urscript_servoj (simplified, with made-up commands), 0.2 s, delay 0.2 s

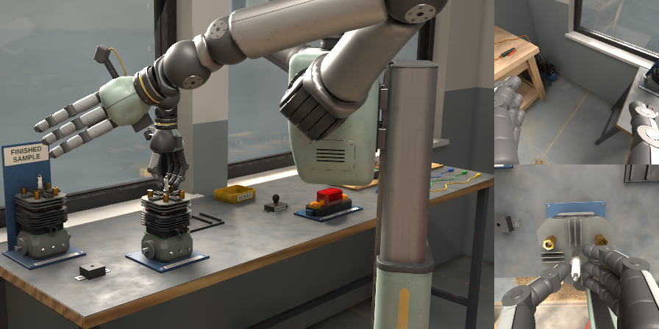R joints 121 39 -127 111 -66 15 -79, 508 -236 221, 0 0 -100, -55 -84 0, 16, tips 0 -18 145, 23 16 147, 0 16 146, -23 16 146. L joints 42 139 -42 141 -12 -1 -146, 470 420 470, 86 -7 -50, -8 -100 0, 126, tips 0 76 145, 23 -74 147, 0 -74 147, -23 -74 147. Torso joints 768. Base. Camera -1 1462 661, 16 -96 -22, -99 -17 1
right: servoj([2.1068, 0.6873, -2.2159, 1.9437, -1.1600, 0.2645, -1.3789])
right: rq_move(222)
right: set_thumb([0.000, -0.018, 0.145])
right: set_index([0.023, 0.016, 0.147])
right: set_middle([0.000, 0.016, 0.146])
right: set_ring([-0.023, 0.016, 0.146])
left: servoj([0.7337, 2.4179, -0.7364, 2.4689, -0.2134, -0.0106, -2.5490])
left: rq_move(0)
left: set_thumb([0.000, 0.076, 0.145])
left: set_index([0.023, -0.074, 0.147])
left: set_middle([0.000, -0.074, 0.147])
left: set_ring([-0.023, -0.074, 0.147])
set_torso([0.768])
set_base([0.000, 0.000, 0.0000])

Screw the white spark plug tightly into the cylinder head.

right: servoj([2.1075, 0.6861, -2.2152, 1.9420, -1.1614, 0.2643, -2.2794])
right: rq_move(241)
right: set_thumb([0.000, -0.013, 0.145])
right: set_index([0.023, 0.011, 0.147])
right: set_middle([0.000, 0.011, 0.146])
right: set_ring([-0.023, 0.012, 0.146])
left: servoj([0.7338, 2.4187, -0.7351, 2.4689, -0.2139, -0.0098, -2.5478])
set_base([0.000, 0.000, 0.0004])
